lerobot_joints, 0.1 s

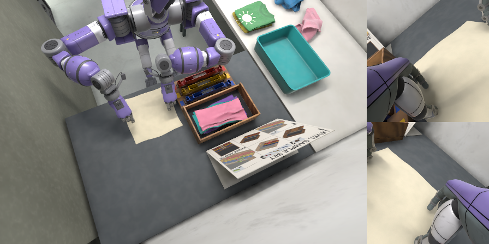R joints 134 76 -85 119 77 -66 32, 533 -272 39, 0 0 -100, 97 25 0, 38, tips 15 11 124, 15 83 126, 7 44 74, -10 41 66. L joints 131 14 -85 110 57 -96 92, 512 -70 15, -1 0 -100, -100 3 1, 22, tips 15 -26 125, 15 -82 126, 6 -44 74, -10 -40 66. Torso joints 211. Base. Camera 919 -153 933, -29 13 -95, 31 95 4
{"right_j1.pos": 134.0, "right_j2.pos": 75.8, "right_j3.pos": -84.7, "right_j4.pos": 119.2, "right_j5.pos": 76.9, "right_j6.pos": -66.4, "right_j7.pos": 32.2, "right_grip.pos": 39, "right_thumb_x.pos": 14.8, "right_thumb_y.pos": 10.6, "right_thumb_z.pos": 124.3, "right_index_x.pos": 15.1, "right_index_y.pos": 82.9, "right_index_z.pos": 125.6, "right_middle_x.pos": 6.5, "right_middle_y.pos": 44.0, "right_middle_z.pos": 73.8, "right_ring_x.pos": -10.1, "right_ring_y.pos": 40.6, "right_ring_z.pos": 65.6, "left_j1.pos": 130.6, "left_j2.pos": 13.5, "left_j3.pos": -85.5, "left_j4.pos": 110.4, "left_j5.pos": 56.5, "left_j6.pos": -96.3, "left_j7.pos": 92.0, "left_grip.pos": 23, "left_thumb_x.pos": 15.0, "left_thumb_y.pos": -26.0, "left_thumb_z.pos": 125.2, "left_index_x.pos": 15.0, "left_index_y.pos": -82.0, "left_index_z.pos": 125.7, "left_middle_x.pos": 6.0, "left_middle_y.pos": -43.6, "left_middle_z.pos": 74.2, "left_ring_x.pos": -9.9, "left_ring_y.pos": -40.3, "left_ring_z.pos": 66.0, "t1.pos": 211.5, "forward.pos": 0.0, "left.pos": 0.0, "turn_left.pos": 0.0}

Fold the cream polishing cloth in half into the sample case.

{"right_j1.pos": 134.0, "right_j2.pos": 75.7, "right_j3.pos": -84.7, "right_j4.pos": 119.2, "right_j5.pos": 77.0, "right_j6.pos": -66.4, "right_j7.pos": 32.2, "right_grip.pos": 39, "right_thumb_x.pos": 14.8, "right_thumb_y.pos": 10.5, "right_thumb_z.pos": 124.3, "right_index_x.pos": 15.2, "right_index_y.pos": 83.0, "right_index_z.pos": 125.6, "right_middle_x.pos": 6.4, "right_middle_y.pos": 43.8, "right_middle_z.pos": 73.2, "right_ring_x.pos": -10.1, "right_ring_y.pos": 40.3, "right_ring_z.pos": 65.5, "left_j1.pos": 130.5, "left_j2.pos": 13.5, "left_j3.pos": -85.6, "left_j4.pos": 110.2, "left_j5.pos": 56.4, "left_j6.pos": -96.1, "left_j7.pos": 91.9, "left_grip.pos": 16, "left_thumb_x.pos": 15.0, "left_thumb_y.pos": -33.0, "left_thumb_z.pos": 124.2, "left_index_x.pos": 15.1, "left_index_y.pos": -82.3, "left_index_z.pos": 125.8, "left_middle_x.pos": 6.0, "left_middle_y.pos": -43.6, "left_middle_z.pos": 74.3, "left_ring_x.pos": -9.9, "left_ring_y.pos": -40.4, "left_ring_z.pos": 65.7, "t1.pos": 211.4, "forward.pos": 0.0, "left.pos": 0.0, "turn_left.pos": 0.0}
